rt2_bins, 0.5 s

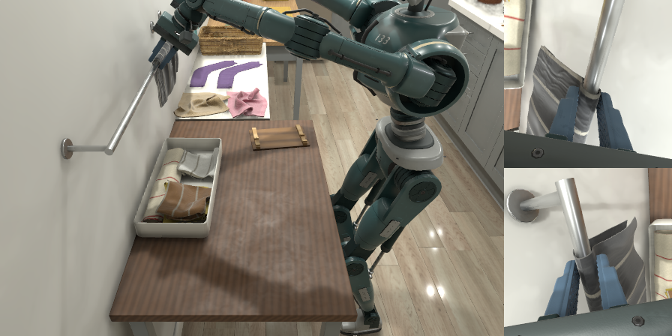R 722 -193 423, 64 -1 -77, -77 0 -64, 21. L 727 50 423, 65 1 -76, 76 0 65, 22. Base. Camera 464 1062 819, 1 -80 -61, -100 0 -2

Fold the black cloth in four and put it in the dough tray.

0 128 128 128 128 128 128 213 128 128 128 128 128 128 217 128 128 128
